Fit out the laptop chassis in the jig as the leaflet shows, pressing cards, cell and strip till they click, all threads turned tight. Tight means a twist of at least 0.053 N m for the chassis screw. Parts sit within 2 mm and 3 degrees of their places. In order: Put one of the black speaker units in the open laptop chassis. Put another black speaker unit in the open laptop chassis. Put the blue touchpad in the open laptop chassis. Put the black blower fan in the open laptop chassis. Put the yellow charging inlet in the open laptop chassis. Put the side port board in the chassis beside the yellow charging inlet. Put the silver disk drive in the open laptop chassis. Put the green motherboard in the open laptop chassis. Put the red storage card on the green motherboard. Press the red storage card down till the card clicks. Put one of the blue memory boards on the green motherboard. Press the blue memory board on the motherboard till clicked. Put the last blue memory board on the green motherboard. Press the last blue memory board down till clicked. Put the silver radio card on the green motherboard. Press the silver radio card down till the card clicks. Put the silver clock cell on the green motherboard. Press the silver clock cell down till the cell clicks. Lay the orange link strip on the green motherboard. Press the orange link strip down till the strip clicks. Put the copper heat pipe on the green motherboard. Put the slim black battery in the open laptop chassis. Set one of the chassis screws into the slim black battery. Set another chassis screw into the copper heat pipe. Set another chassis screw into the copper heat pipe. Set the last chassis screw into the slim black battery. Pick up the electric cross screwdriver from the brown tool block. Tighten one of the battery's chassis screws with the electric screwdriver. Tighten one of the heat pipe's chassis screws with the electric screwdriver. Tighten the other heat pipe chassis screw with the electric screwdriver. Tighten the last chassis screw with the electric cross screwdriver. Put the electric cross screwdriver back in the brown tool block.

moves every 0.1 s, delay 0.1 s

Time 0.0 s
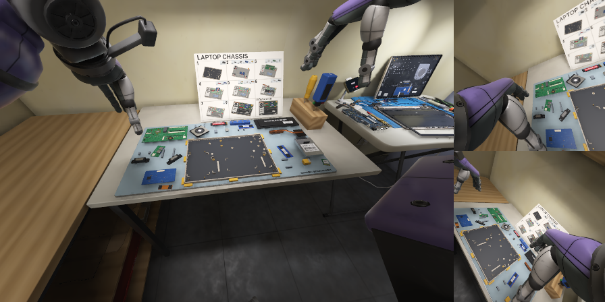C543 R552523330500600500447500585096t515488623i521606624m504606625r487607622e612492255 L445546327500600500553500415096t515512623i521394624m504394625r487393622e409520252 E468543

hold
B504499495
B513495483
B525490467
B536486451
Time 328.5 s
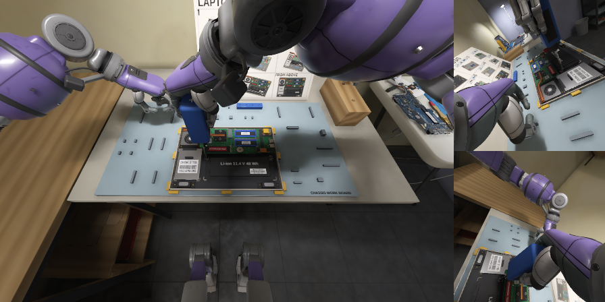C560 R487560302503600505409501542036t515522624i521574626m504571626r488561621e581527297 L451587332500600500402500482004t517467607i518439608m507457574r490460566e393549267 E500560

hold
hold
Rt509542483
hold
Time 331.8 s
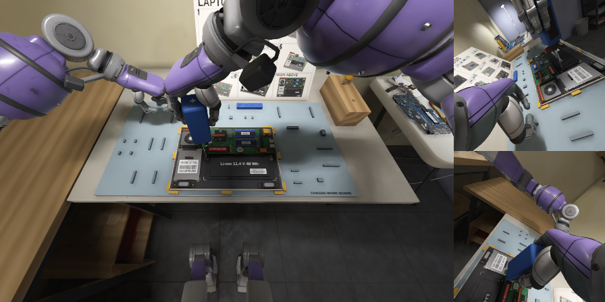C560 R487559301502600506402501517038t518519625i521574626m504570626r488562621e582529296 L451587332500600500402500482004t517467607i518439608m507457574r490460566e393549267 E500560

R499499500500495500500t499511498
R500498500500495500500r500501500
R500496499500496500500t498511498
R500496500500497500500
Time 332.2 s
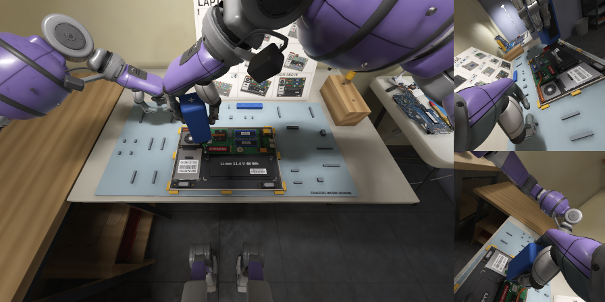C560 R487559301501600506400501509038t518519625i521574626m504570626r488562621e582529296 L451587332500600500402500482004t517467607i518439608m507457574r490460566e393549267 E500560

R500496500
R500498500
hold
hold
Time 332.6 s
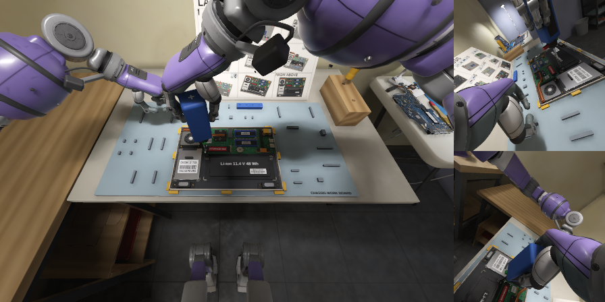C560 R487557301501600506400501506038t516519625i521574626m504570626r488563621e582528296 L451587332500600500402500482004t517467607i518439608m507457574r490460566e393549267 E500560

R501492500t500521496i499483496m501496499r500499500
R504484501500501500500t502535489i499475492m501492497r500497499
R512479504500506500500t503544482i499469489m501489496r500496499
R522480508500512500500i498469489r500496499
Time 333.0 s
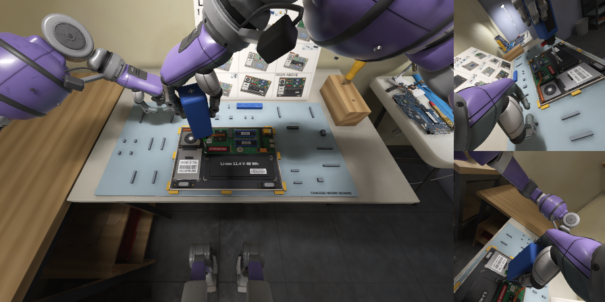C560 R488554302501600506400501507036t516521625i522574626m504570626r488561620e582527296 L451587332500600500402500482004t517467607i518439608m507457574r490460566e393549267 E500560

R531483512500519500500t504543482i497468489m501488496
R535486513499524500500
R537488514499528500500r500501501
R537489514499529500500e526488481
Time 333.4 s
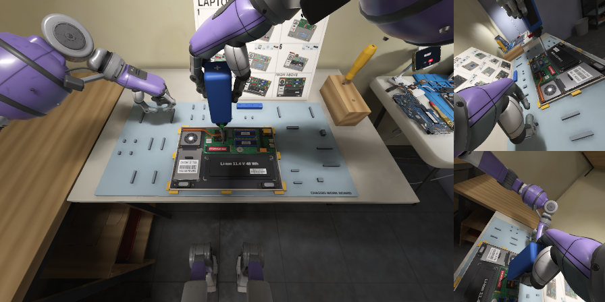C560 R501547307503600505407501536035t516522624i519575626m503570625r488558620e592523291 L451587332500600500402500482004t517467607i518439608m507457574r490460566e393549267 E500560

R536491514500528500500r500503501e523488481
R536492514500528500500
R538493515500529500500
R538494515499529500500t503542482r500499500
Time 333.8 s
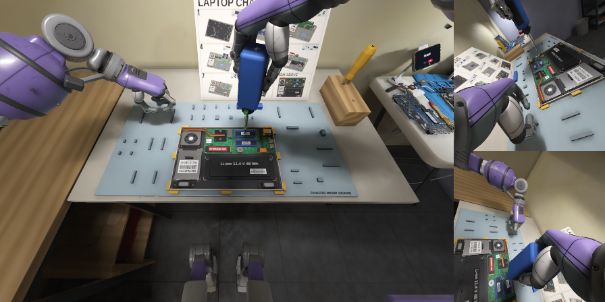C560 R516544313504600503429500571035t516522624i519575626m503570625r488561621e602519283 L451587332500600500402500482004t517467607i518439608m507457574r490460566e393549267 E500560

R537495514499527500500t502541482r500498499
R538495515500527500500
R539495515500526500500r500501500
R539496515500526500500t502541483r501500500
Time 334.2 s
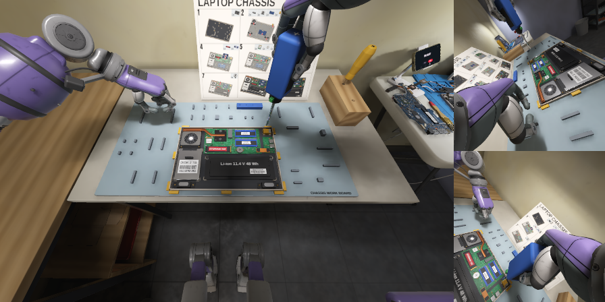C560 R532542319503600501463501593035t516522624i519575626m503570625r488560620e608518277 L451587332500600500402500482004t517467607i518439608m507457574r490460566e393549267 E500560

R540497515500526500500e510495486
R540497515500524500500t501541483r500498500
R542496516500523499500
R542497516500522499500
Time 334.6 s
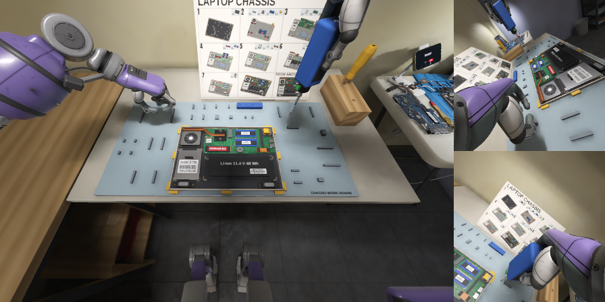C560 R549541325503600499498501600035t515522624i519575626m503570626r488559620e613516271 L451587332500600500402500482004t517467607i518439608m507457574r490460566e393549267 E500560

R543498517500521500500r500504501
R545499517500520500500
R546500517501517500500
R547501518501514500500r500498499
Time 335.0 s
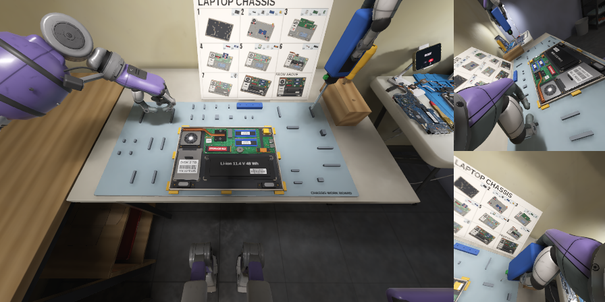C560 R568540333502600498529501596035t514522624i519575626m503570626r488562621e616517267 L451587332500600500402500482004t517467607i518439608m507457574r490460566e393549267 E500560

R547501518500510500500r500495498e507502488
R549502519500506499500e507502488
R549503519t502541483m503488496r500498500e507503487
R548505518r500501501e506504490
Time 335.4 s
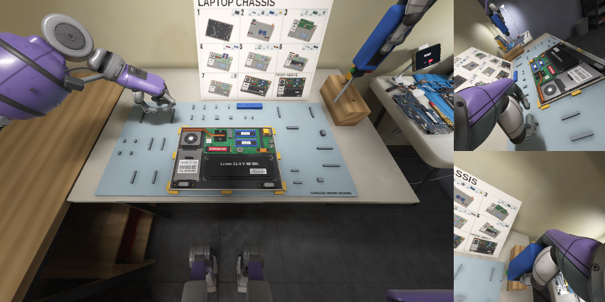C560 R588542341502600498541501591035t514522624i519575626m503570626r488558620e619519262 L451587332500600500402500482004t517467607i518439608m507457574r490460566e393549267 E500560

R544505517501500500500r500503501e504503493
R537505514i501467488r500505501
R527505510
R519503507r500498500
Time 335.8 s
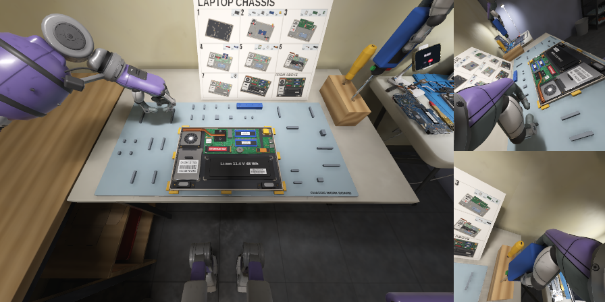C560 R605545347502600498541501591035t512523624i522574626m504571626r488562621e620521259 L451587332500600500402500482004t517467607i518439608m507457574r490460566e393549267 E500560

R509501504i497467487r500496499
R503499502t509540484i496467487
Rt512540484i494467487m500487496r500501500
R500499500t515539484i491467487m500489497r500503501
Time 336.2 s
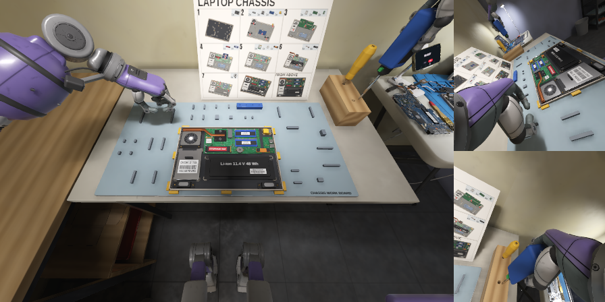C560 R609545349502600498540501591031t505524623i529571626m506569626r488559620e620521259 L451587332500600500402500482004t517467607i518439608m507457574r490460566e393549267 E500560

Rt516540484r500502501
Ri498468489r500499500
R499499499500501500500i487466486m500496498
R498499499500504500500t514539483i485466486m500497499r500500499
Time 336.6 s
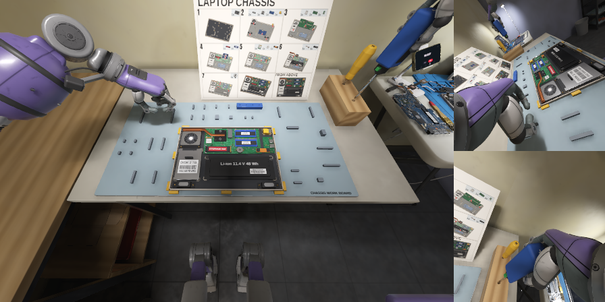C560 R609545349502600499541500591029t510525624i531573626m506565625r488560621e621521259 L451587332500600500402500482004t517467607i518439608m507457574r490460566e393549267 E500560

R497499498501507501500t510539483i492465487m501496498r500502500
R496499497501508501500t502538484i498465489r500501500
R496499496501509501500t496538484i499466489m502500499r500497499
R496499497500508501500t490535485i504466490m502503501
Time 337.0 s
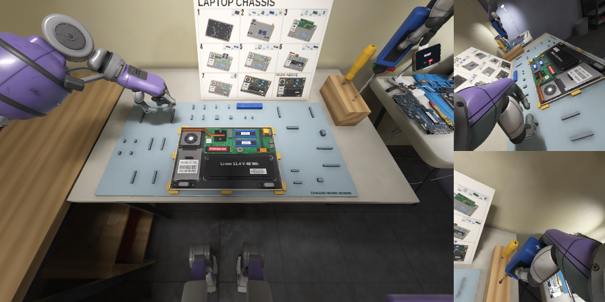C560 R608545348501600499549500587026t528527623i517578626m504560623r488561621e620521259 L451587332500600500402500482004t517467607i518439608m507457574r490460566e393549267 E500560

R496500498500507501500t489535485i501463488
R497499499500505501500t490535485i501462488r500501501
Rt490535485i501464489m502500500r500502501
Ri503466491r500503501
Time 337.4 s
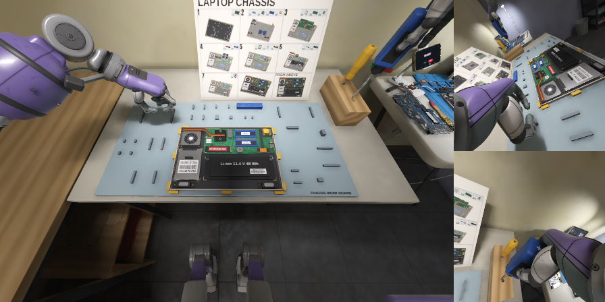C560 R607546347500600499557501582027t525528623i517578626m503561623r488559620e620521260 L451587332500600500402500482004t517467607i518439608m507457574r490460566e393549267 E500560

Rt489535485i502464489r500503501
Ri499461487m502497499r500501500
Rt496534485m502495498r500498500
Rt501534485i495459484m502493497
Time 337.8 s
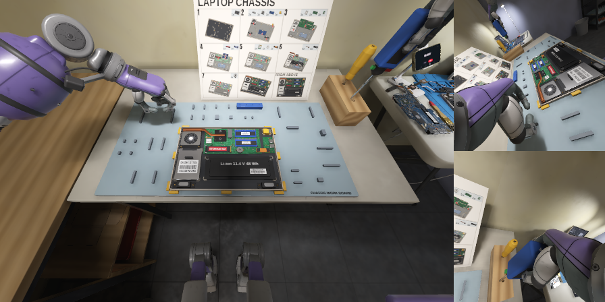C560 R607546347500600499557501582028t509528623i529576626m504567625r488561621e620521261 L451587332500600500402500482004t517467607i518439608m507457574r490460566e393549267 E500560

R502499499501496499500t511534486
R504500498501491499500t518534487i489466486m501491497r500503501
R505500498500489499500t518536486i495467488r500504501
R505499498500488499500
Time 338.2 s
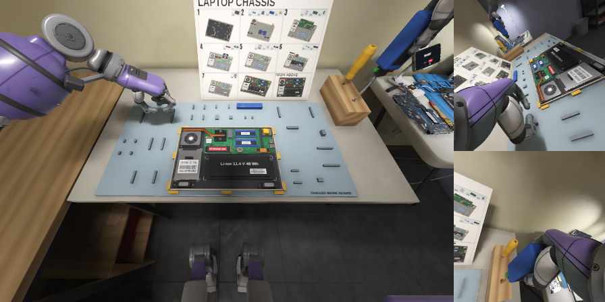C560 R608546347501600500550500587029t508525623i525574626m504566625r488560621e621522259 L451587332500600500402500482004t517467607i518439608m507457574r490460566e393549267 E500560

R505499498501489500500t511538484i494465487m501495498r500500499
R505499498501491500500i493463486r500497499
R503499499500494500500
R501499500500497500500t512538484i488464486m500497499r500496499
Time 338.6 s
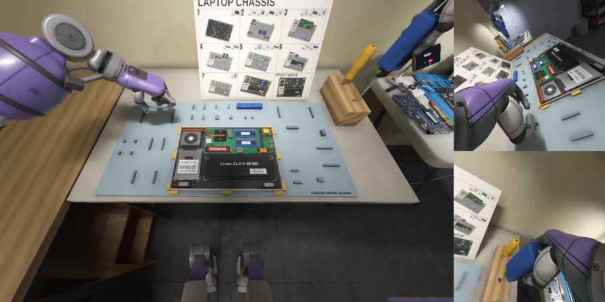C560 R610546346502600501537499593028t510526624i531573626m505565625r488561621e622522255 L451587332500600500402500482004t517467607i518439608m507457574r490460566e393549267 E500560

Rt513538484r500501500
hold
Rt512539483i492463486r500503501
Rt511539483r500499500
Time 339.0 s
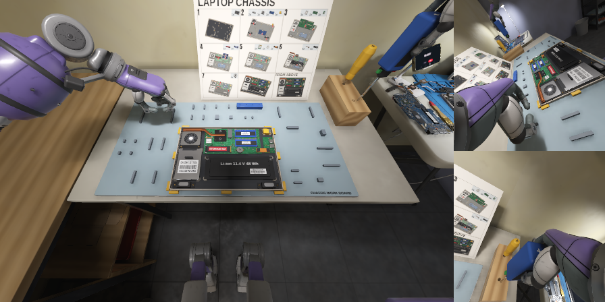C560 R610546346502600501536499593029t514525624i527574626m505564625r488561621e622522255 L451587332500600500402500482004t517467607i518439608m507457574r490460566e393549267 E500560

R500499499500501500500i494464487m501498499r500498499
R499499500501504500500t504539483i497466488r500498499
R499499500501508501500t500538484i498465488m501501500r500501500
R498499501501510501500i498463486m501501500r500500501
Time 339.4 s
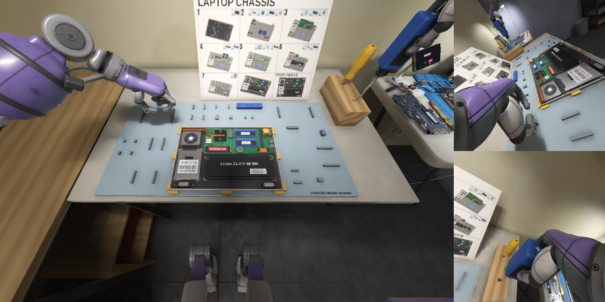C560 R610546346502600501539498592028t523526624i521577626m504562624r488559620e622522255 L451587332500600500402500482004t517467607i518439608m507457574r490460566e393549267 E500560

R498500501501510501500t497536484i500463487
R499502500501506501500
R500504500t499536484i496461486m501499499r500503501
R500506500t496535485i501465490m502499500
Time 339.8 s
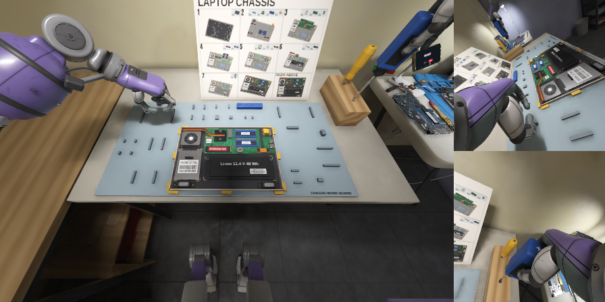C560 R609547346500600502549498587027t524527624i516578626m503561624r488559621e622523256 L451587332500600500402500482004t517467607i518439608m507457574r490460566e393549267 E500560

R500507500500500500500t492535485i504467491
R500509500t490535485m502502501
R500513499t490535485i504462487m502501500r500499499e502499497
R500518500
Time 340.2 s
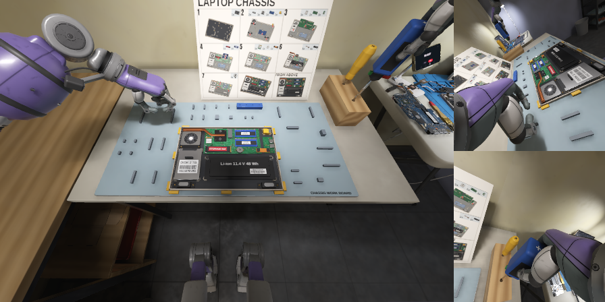C560 R609551346500600502549498587028t522527624i518578626m503562624r488562622e622524256 L451587332500600500402500482004t517467607i518439608m507457574r490460566e393549267 E500560

R500521500t494535485i500460486m502498499r500498499
R500522499t503535485i493460485m501495498r500497499
R500520499t509534486i494464487m501493498
R500515499t508535485i499466489r500499500
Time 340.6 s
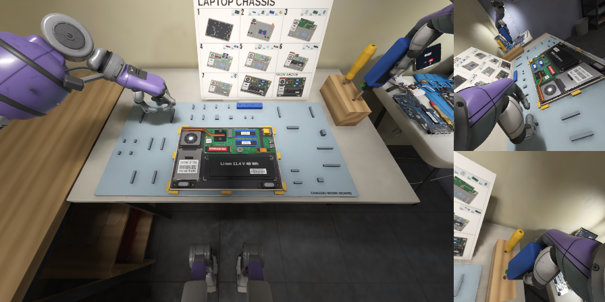C560 R609559346500600502549498587029t510527624i523576626m503566625r488560620e623525254 L451587332500600500402500482004t517467607i518439608m507457574r490460566e393549267 E500560

R500511500i496464487r500501501
R500505500
Rt505536484i498466489m502495498r500503501
Rt500537484i502467490r500503501
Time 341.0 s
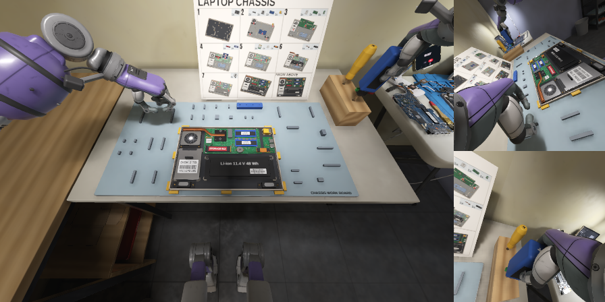C560 R609563346500600502549498587029t518526624i517577626m503562624r488560621e623526253 L451587332500600500402500482004t517467607i518439608m507457574r490460566e393549267 E500560

hold
R500501500t497528490i500472493m501498499r500500499
Rt500510498i499490499m500498500r500499499
Rt502499500i498500500m500499500r500499500
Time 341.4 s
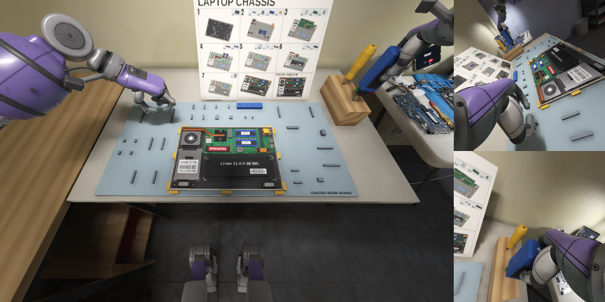C560 R609563346500600502549498587029t517527624i521578626m504564625r488562621e623526253 L451587332500600500402500482004t517467607i518439608m507457574r490460566e393549267 E500560

Rt502498500i498501500m500501500r500501500
Rt501498500i498501500m500502500r500502500
Rt500498500i499501500m500503500r500503500
Rt500494499i499504499m500509500r500508500
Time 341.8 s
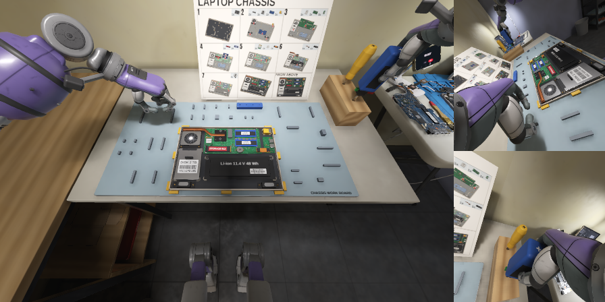C560 R609563346500600502549498587034t519524624i519581626m503564624r488563621e623526253 L451587332500600500402500482004t517467607i518439608m507457574r490460566e393549267 E500560

Rt498489500i501510499m500518500r500512501
Rt497485500i502515499m501523500r500518501
Rt497486501r500515501
Ri501505500m501508501r500514500
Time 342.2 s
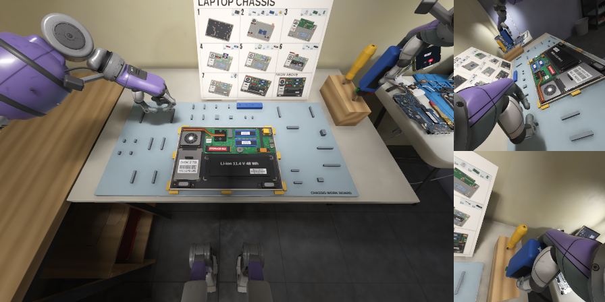C560 R609563346500600502549498587062t517511624i520593626m504584625r488578622e623526253 L451587332500600500402500482004t517467607i518439608m507457574r490460566e393549267 E500560

Ri501498500r500508499
Rt499499500i500496500
Ri500495500
Ri500495500
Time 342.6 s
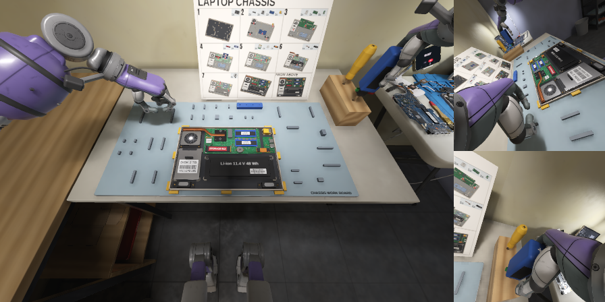C560 R609563346500600502549498587071t515505625i521593625m504589626r488589621e623526253 L451587332500600500402500482004t517467607i518439608m507457574r490460566e393549267 E500560

hold
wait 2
R500499500
R500493500
R500486500
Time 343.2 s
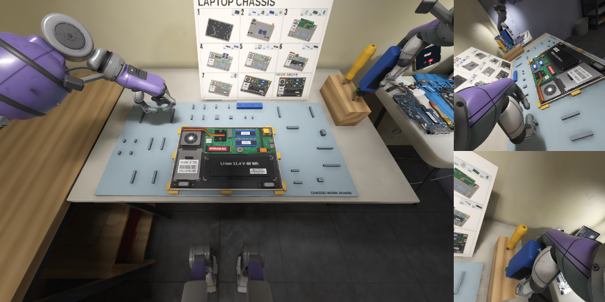C560 R609563346500600502549498587068t515505625i521588625m504588626r488589621e623526253 L451587332500600500402500482004t517467607i518439608m507457574r490460566e393549267 E500560

R500477500
R500470500
R499463500
R497462497
